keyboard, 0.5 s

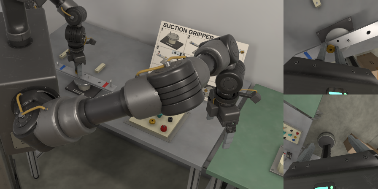R 257 893 847, 0 100 0, 26 0 -97, 110. L -253 1219 1509, 0 100 0, 40 0 -92, 27. Base. Camera 1311, 2 67 74, 100 -3 0

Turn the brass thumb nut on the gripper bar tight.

L> e64 x26
